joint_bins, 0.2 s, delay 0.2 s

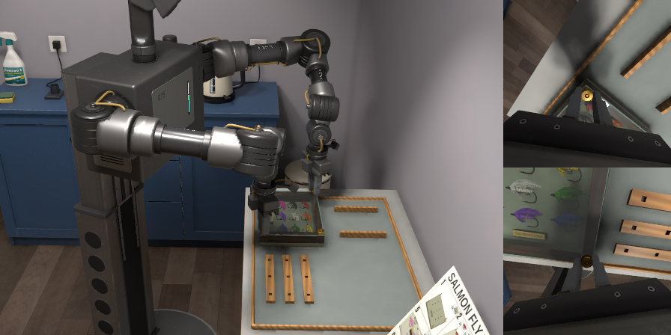R joints 87 -10 -109 98 -72 -6 155, 381 52 886, 0 0 -100, 69 -72 0, 20. L joints 97 44 -126 113 -59 -7 -155, 450 327 885, 0 0 -100, 77 -64 0, 20. Torso joints 793. Base. Camera 872 -1244 1850, -33 81 -48, 92 39 1

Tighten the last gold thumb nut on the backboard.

128 128 128 128 128 128 128 82 128 128 128 128 128 128 128 82 128 128 128 128
